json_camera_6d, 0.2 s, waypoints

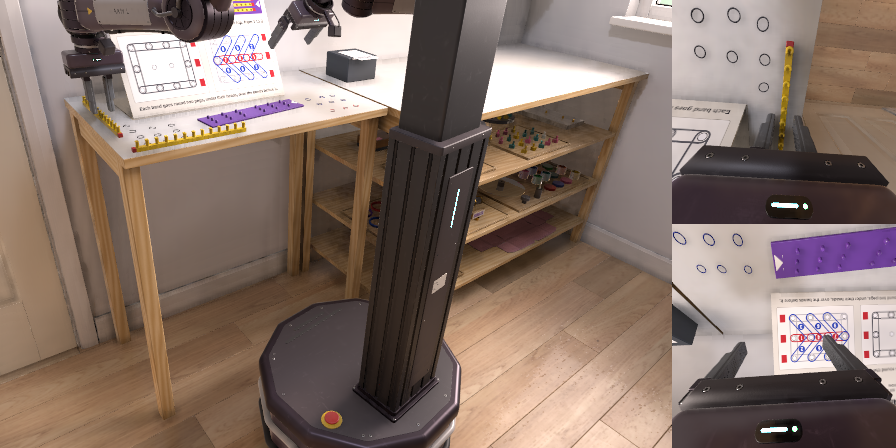R -113 -464 1275, -52 37 77, -71 32 -63, 110. L -519 -260 1116, -6 86 51, -78 28 -56, 26. Base. Camera 1216, 7 -86 -51
{"right": {"position": [-0.113, -0.464, 1.275], "rotation": [0.479, 0.872, -0.094, -0.706, 0.319, -0.632], "gripper": 0.110}, "left": {"position": [-0.519, -0.260, 1.116], "rotation": [0.623, 0.433, -0.652, -0.780, 0.279, -0.560], "gripper": 0.026}, "base": [0.000, 0.000, 0.000]}

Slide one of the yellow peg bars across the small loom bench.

{"right": {"position": [-0.114, -0.464, 1.275], "rotation": [0.480, 0.872, -0.094, -0.706, 0.320, -0.632], "gripper": 0.110}, "left": {"position": [-0.519, -0.247, 1.125], "rotation": [0.623, 0.434, -0.651, -0.780, 0.279, -0.560], "gripper": 0.026}, "base": [0.000, 0.000, 0.000]}
